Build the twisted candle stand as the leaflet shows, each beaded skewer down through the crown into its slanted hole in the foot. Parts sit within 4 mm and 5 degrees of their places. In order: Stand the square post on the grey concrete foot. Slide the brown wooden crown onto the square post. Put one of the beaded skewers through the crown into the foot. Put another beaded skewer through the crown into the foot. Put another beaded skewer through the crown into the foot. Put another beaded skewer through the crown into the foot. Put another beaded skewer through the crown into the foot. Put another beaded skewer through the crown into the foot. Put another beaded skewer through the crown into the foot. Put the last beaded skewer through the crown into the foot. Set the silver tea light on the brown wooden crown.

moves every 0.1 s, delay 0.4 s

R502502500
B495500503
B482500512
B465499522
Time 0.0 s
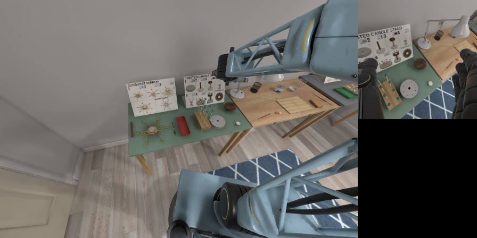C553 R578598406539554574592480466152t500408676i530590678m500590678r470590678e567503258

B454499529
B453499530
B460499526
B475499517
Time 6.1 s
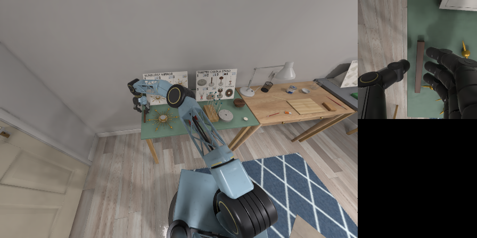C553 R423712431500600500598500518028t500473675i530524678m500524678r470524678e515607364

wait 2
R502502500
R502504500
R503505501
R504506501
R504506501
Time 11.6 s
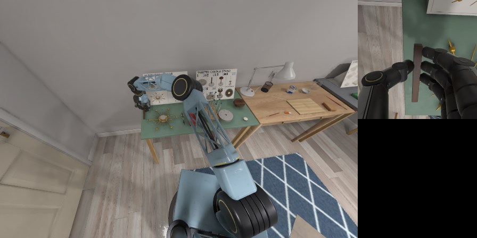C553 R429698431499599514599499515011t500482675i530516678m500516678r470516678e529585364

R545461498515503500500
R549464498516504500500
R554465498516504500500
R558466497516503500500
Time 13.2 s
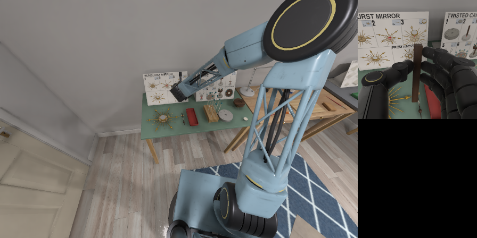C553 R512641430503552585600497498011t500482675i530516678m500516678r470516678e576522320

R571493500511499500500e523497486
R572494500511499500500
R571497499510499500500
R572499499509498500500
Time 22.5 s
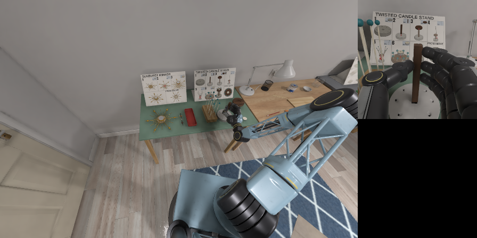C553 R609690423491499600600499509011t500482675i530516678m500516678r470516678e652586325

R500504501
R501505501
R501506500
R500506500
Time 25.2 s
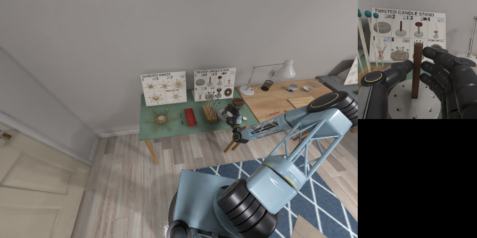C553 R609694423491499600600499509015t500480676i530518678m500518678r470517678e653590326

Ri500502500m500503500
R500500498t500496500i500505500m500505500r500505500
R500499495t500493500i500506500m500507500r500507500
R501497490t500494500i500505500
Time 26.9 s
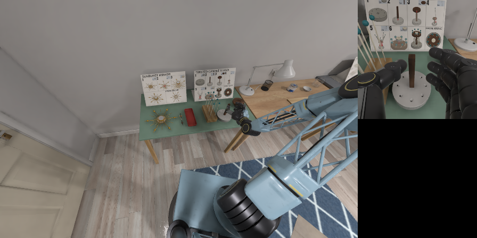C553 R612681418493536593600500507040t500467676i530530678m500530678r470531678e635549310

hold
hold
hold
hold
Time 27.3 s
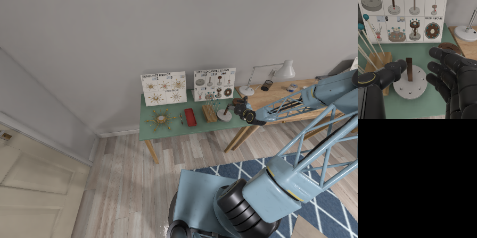C553 R614676418494552585600501506040t500467676i530530678m500530678r470531678e627538305

hold
Rt500495502i500508502m500505502r500508502
Rt500478506i500534504m500521505r500529505
Rt500461505i500560498m500537504r500563497
Rt500450500i500579479m500549499r500573484
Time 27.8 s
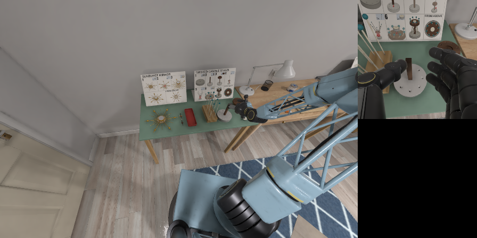C553 R614675418494553585600500506040t500467676i530530678m500530678r470531678e626538305

Rt500460495i500555480m500537496r500555480
Ri500532481m500523495r500528485
Rt500488495i500513490r500515489
Rr500510492
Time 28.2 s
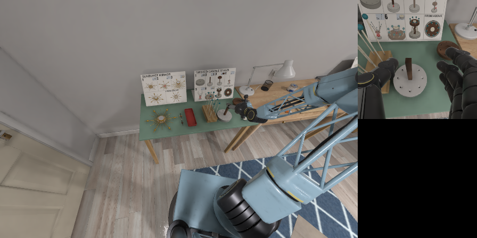C553 R614675418494553585600500506094t500441682i530577681m500559683r470576681e627538305

Rt500497499m500501500
R503501504t500502500m500496500
R507501509499499500500t500507500m500492500
R515502518499498500500t500510500m500490500
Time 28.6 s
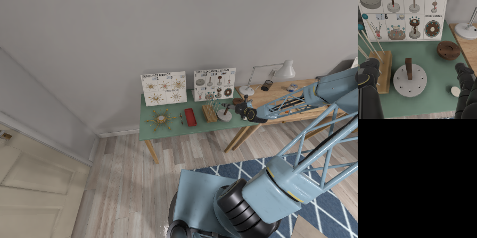C553 R614675418494553585600500506152t500409676i530623658m500590678r470621660e626538305

R523502526500497500500t500503500m500499500
R529502535500497500500t500505501i500499501m500492502r500497502
R533502539500497500500t500499499i500500499m500499499r500501499
R534506540500496500500t500503499m500498499
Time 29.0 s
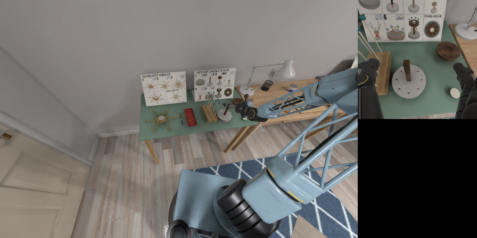C553 R617675422493553584600500507143t500415677i530624657m500582679r470624657e629540305

R534513539500496500500m500503499
R532522536500496500500t500506502i500502498m500491502r500498502e536546505
R529528534501496500500t500501500i500505496m500499500r500500501e527545512
R527532531501496500500t500503500m500497500e519543517
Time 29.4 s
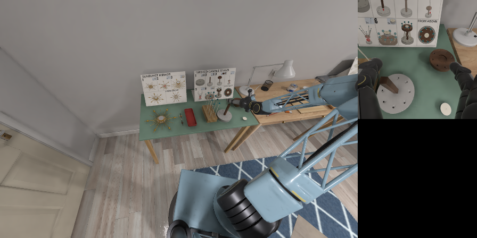C553 R627676435490554584599500512137t500417677i530622659m500578679r470623658e637547306

R525534530501497500500t500508501i500501499m500490501r500496504e512540521
R524535528500497500500t500499499i500504497m500503499r500500499e504534525
R521535526500497500500r500501498e499531527
R517532522r500503497e498528524
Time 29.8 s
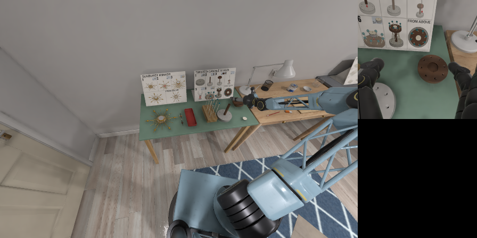C553 R639684450485554583598500518131t500421677i530621661m500575679r470625657e651565308

R512530515500499500500m500503499e500525516
R507523508
R503516503
R501509501501500499500
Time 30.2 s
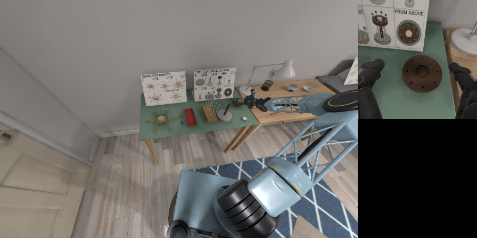C553 R648700462481554582597500523133t500421676i530624657m500577679r470624657e654584320

hold
R500502500500500500500
R500501500
hold
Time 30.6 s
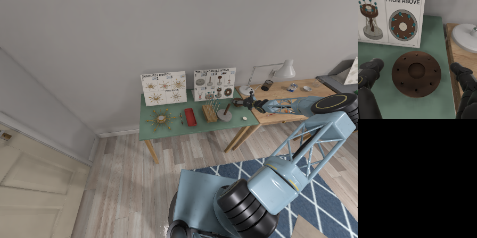C553 R650706464480554582597500523134t500420676i530625656m500578678r470625657e655590323

hold
hold
R500503499t500505500m500497500
R500506499t500506500m500495500
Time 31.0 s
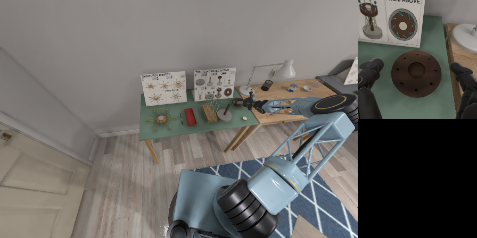C553 R650706464480553582597500523135t500420676i530625656m500578678r470625657e655591323

R500510499m500495500
R501512499t500500501i500499501m500497501
R501513499t500507502i500495504m500487502r500496504
R501512500t500499500i500500501m500498500r500500501
R500510500t500502500m500497500
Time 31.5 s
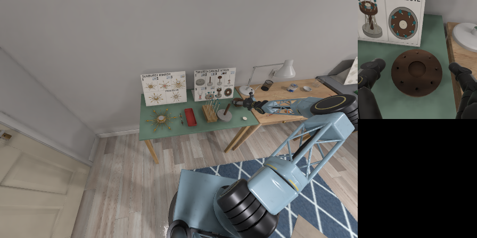C553 R650708464480554582597500523125t500425676i530625656m500574678r470625657e655592323

R500507500t500499499m500505499r500501499
Rr500501499
Rr500502498
Rt500502500m500500499r500502498
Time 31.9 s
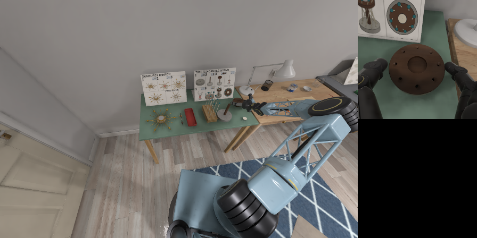C553 R650713463480554582597500524118t500426677i530623658m500568679r470624658e656595324

Rt500506500m500495500
Rm500496500
Rm500495500
Rm500495500
Rm500495500
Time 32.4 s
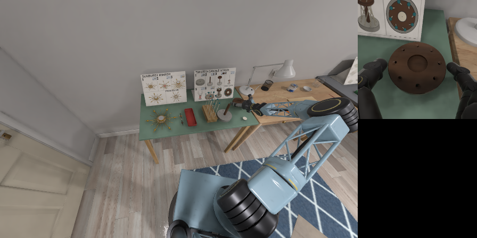C553 R650713463480553582597500523119t500427676i530624657m500570678r470623659e656596324

Rt500502500m500499500
Rt500499500m500499500
Rt500507501i500497503m500487501r500500499
Rt500515501i500493506m500474500r500497503
Rt500521500i500493506m500467498r500494505
Ri500492506m500470498r500493505
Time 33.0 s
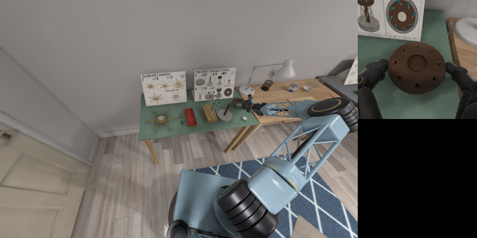C553 R650713463480554582597500523110t500432676i530624657m500565678r470622659e656596324

Rt500521500i500492506r500492506
Rt500518500i500492506m500473498r500492505
Rt500516500i500492505m500475498r500492505
Rt500514500i500492505m500478499r500494504
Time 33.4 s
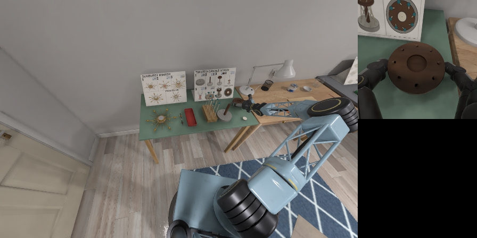C553 R650713463480554582597500523105t500433676i530617664m500562679r470616665e656596324

R500500500t500512500i500492504m500481499r500493504
R500497500t500511501i500492504m500483500
R499491500i500493503m500484500r500497501
R498483498t500510501i500493503m500485500r500497501
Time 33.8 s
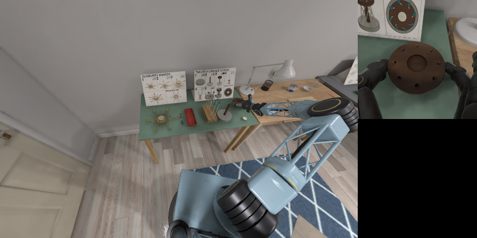C553 R650713463480554582597500523105t500433676i530608670m500562678r470607671e656596324

R494476494m500486500r500497501e499476489
R489470489500501500500t500511501m500484500r500495502
R483465484t500517501i500501500m500476499r500497501
R476461480500501500500t500522500i500501500m500468497
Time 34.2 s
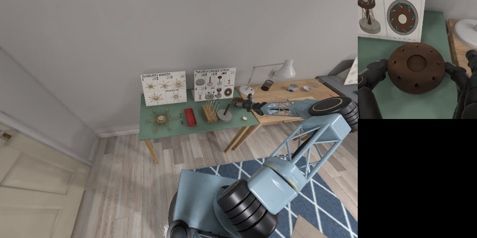C553 R650711463480553582597500523106t500433676i530598674m500562678r470601674e656594324

R473459477m500467497r500499501
R471459476500501500500t500522500i500499501
R471461476i500498501r500499501
R470464475500501500500
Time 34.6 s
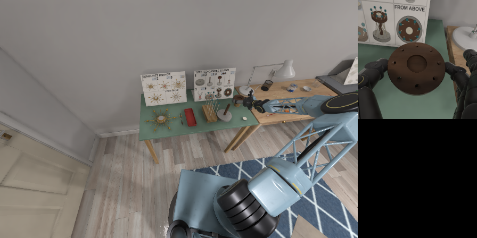C553 R645698458481553583598500522105t500433676i530596676m500562678r470596675e655584318

R469470473
R465478470499501501500e464456490
R462489468499501501500e463461494
R459496466500501500500e463467497
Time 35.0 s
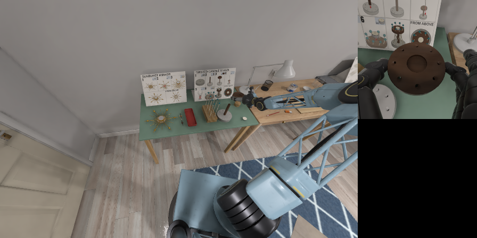C553 R635681448483553583598499520105t500433676i530595676m500562678r470595676e647563312

R462502467500501500500e469475499
R468506472
R477509480
R486512489500500500500
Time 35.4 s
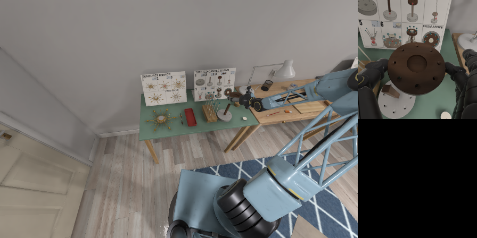C553 R619673434485553583598500518105t500433676i530594677m500562678r470595676e629542309

R495512495
R498510498
R500506500
hold
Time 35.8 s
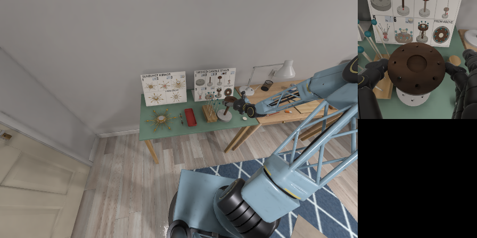C553 R609675425486553583599500517105t500433676i530594677m500562678r470595676e623538309

hold
hold
hold
R501501500
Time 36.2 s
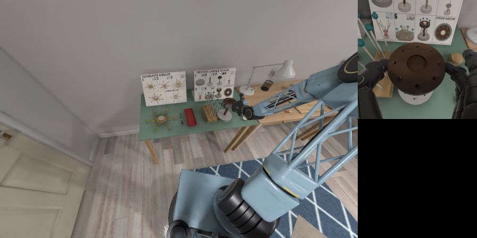C553 R608678424486553583599500517105t500433676i530594677m500562678r470595676e623540312

R502502501500501500500
R503502501
R502502501
hold
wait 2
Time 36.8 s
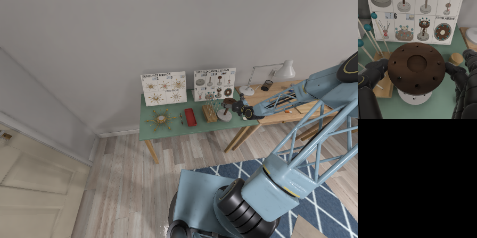C553 R608678424487553584599500516105t500433676i530594677m500562678r470595676e623540312

R500502500
R500503500500501500500
R500504500
R500504500
R501504500500500499500
R501504500
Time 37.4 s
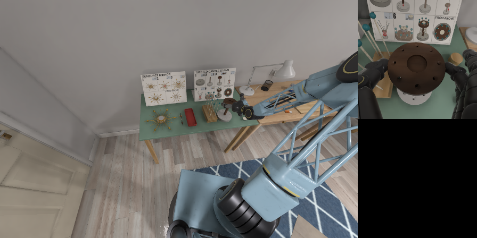C553 R609678424487553584599500516105t500433676i530594677m500562678r470595676e623540313

R500504501
R500504500
R501505500
R500505500
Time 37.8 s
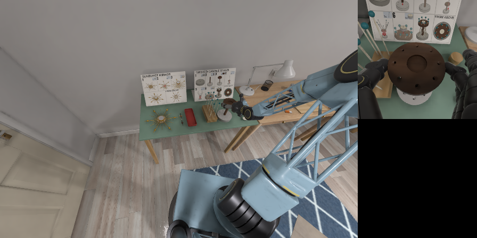C553 R609680424488553584599499515105t500433676i530594677m500562678r470595676e622541314

R500505500
R500504500
R501504500
R501504500
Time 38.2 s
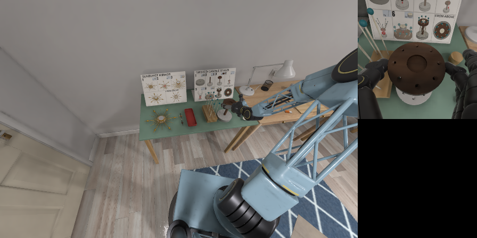C553 R609681424488554584599499515105t500433676i530594677m500562678r470595676e622541314

R501504500
R500501500
hold
hold
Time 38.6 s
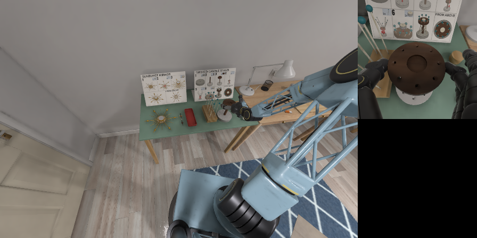C553 R609682425488554584599499515105t500433676i530594677m500562678r470595676e623542315

hold
hold
hold
Rt500519500m500470498r500499500
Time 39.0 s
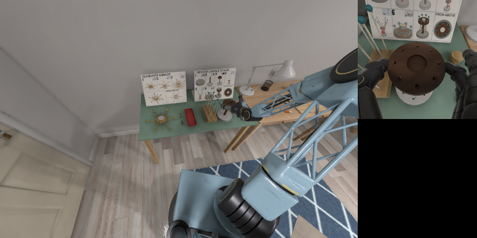C553 R609682425488553584599499515105t500434676i530594677m500562678r470595676e623542315

Rt500509500m500486500
Rt500499500m500500501r500501500
Rm500501500r500501500
hold
Rt500499501m500500499
Rt500498501m500501500
Rt500497501m500503500
hold
Rt500496500i500513493m500504500r500512493
Rt500495499i500517491m500507500r500520488
R501498500t500495499i500517490r500520487
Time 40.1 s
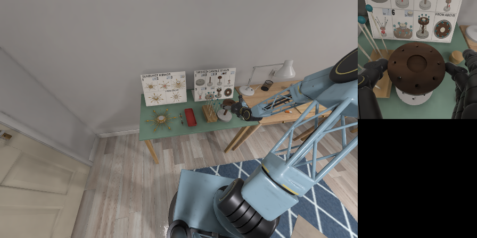C553 R609682425488554584599499515111t500430677i530594677m500564678r470595676e623542315

R501494500t500493499i500520485m500502500r500519486
R501486500t500498499
R500480500t500501500i500510492
R500480500t500505500
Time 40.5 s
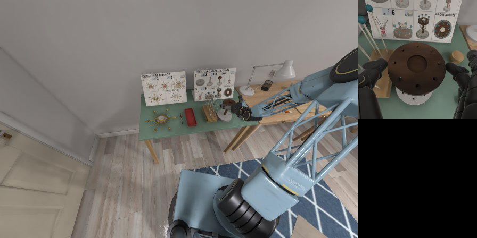C553 R609682425488554584599499515120t500426677i530605671m500569678r470606671e623542315

R500485500t500503500i500500501m500495500r500499500
R501493500t500501500i500499500m500500499r500501500
R501498500m500499500
Rt500501500i500502498m500502500
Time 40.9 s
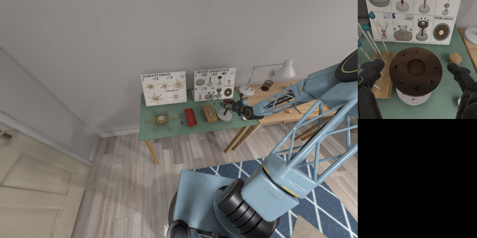C553 R609677425488553584599499515126t500422676i530624657m500572678r470624658e621539312

hold
Rm500501500
R501501500
R501499500
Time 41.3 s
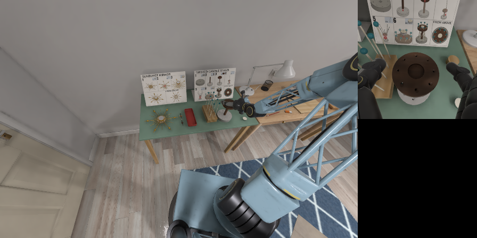C553 R609672424488554584599499515122t500425676i530621660m500570678r470624657e620536309

R501495501e498491498
R500491501e499487499
R500487501e499482499
R501484500e499480498
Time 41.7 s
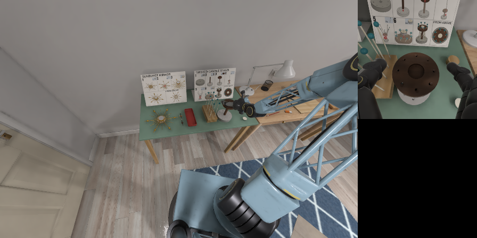C553 R609672424488554584599499515122t500426676i530623658m500571678r470625657e620536309

R501479500e498476497
R500476500e498474495
R500475500e497473494
R501476500e497474495
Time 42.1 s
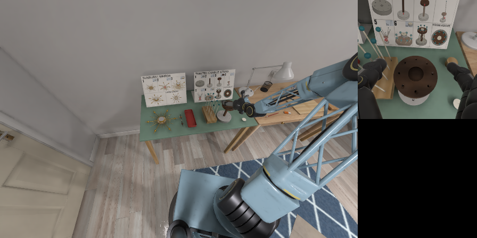C553 R609672425488553584599499515122t500426676i530623658m500571678r470625657e620536309

R500479500e498475497
R500480500e499476498
R500480500e499476498
R501479500e499476497
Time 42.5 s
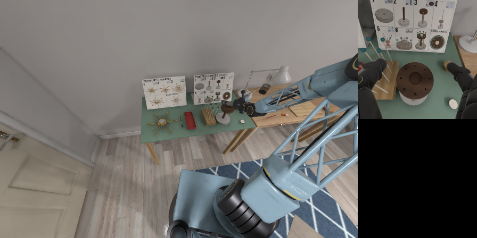C553 R609670425488554584599499515122t500426676i530623658m500571678r470625657e619535308

R501480500e499477498
R501479501e499476498
R500478501e499475497
R500479500e499475497
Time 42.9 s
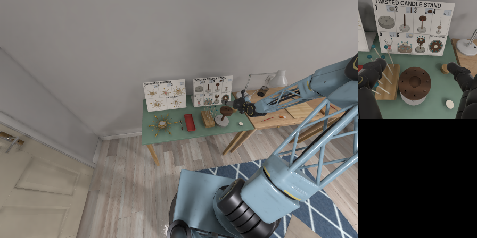C553 R609671424488554584599499515122t500426676i530623658m500571678r470625657e619535308

R500480500e499476498
R501479500e498475498
R501479500e499475498
R501478500e499475497
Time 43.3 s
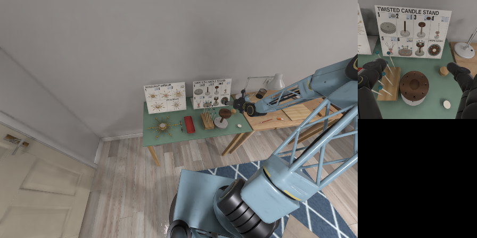C553 R609670425488554584599499515122t500426676i530623658m500571678r470625657e619536308

R500479500e499476498
R500480501e499476498
R500479500e498475498
R501479500e499475498
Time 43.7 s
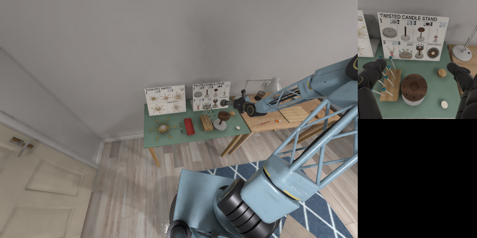C553 R609671424488554584599499515122t500426676i530623658m500571678r470625657e619536308

R501478500e499475498
R501478500e499475497
R501478500e498475497
R500479500e498475497
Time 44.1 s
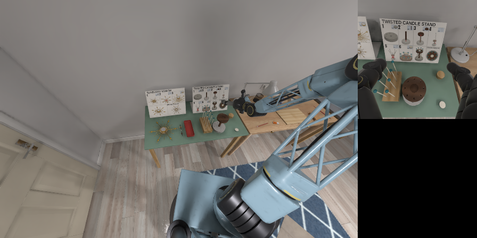C553 R609671425488553584599499515122t500426676i530623658m500571678r470625657e619535308

R500481500e499477498
R501481501e499477498
R501481501e499477498
R501480500e499476498
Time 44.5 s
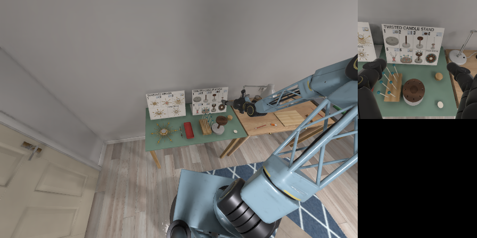C553 R609670424488553584599499515122t500426676i530623658m500571678r470625657e619535308

R500479500e499475497
R501478500e499475497
R501479500e498475497
R501480500e499476498
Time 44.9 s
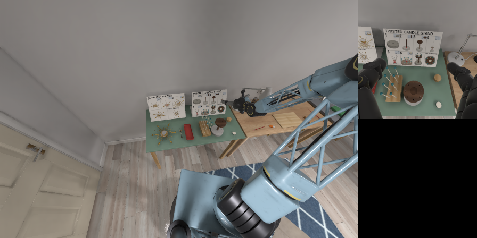C553 R609671425488554584599499515122t500426676i530623658m500571678r470625657e619536308

R500482500e500477500
R501485501e501479502
R501489500e500483501
R501493500e499488499
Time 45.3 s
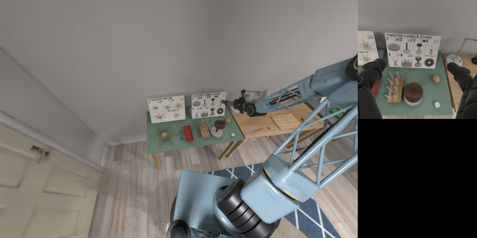C553 R609671425488554584599499515122t500426676i530623658m500571678r470625657e619535308

R500496500
hold
hold
hold
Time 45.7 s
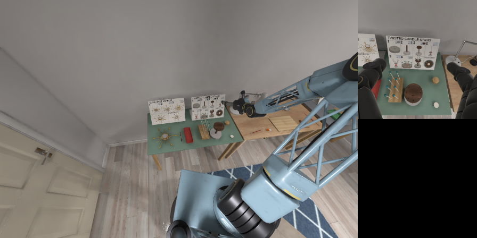C553 R609673424488554584599499515122t500426676i530623658m500571678r470625657e620536309

R501499500
R501497500
R499497499
R497500499500501500500t500502500i500502498m500498500
R494505499501502500500t500505500m500495500
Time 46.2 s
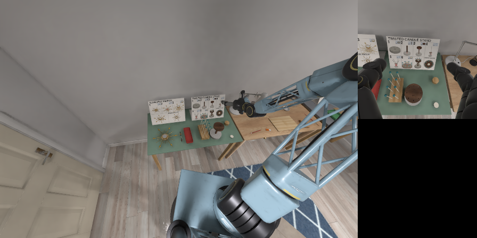C553 R609672425488554584599499515122t500426676i530623658m500571678r470625657e620536309

R491511498501503500500t500508500m500491500
R488521496501504501500t500510500i500502498m500489500
R485528496501505500500t500509500m500489500
R484534495501505500500t500507500m500489500
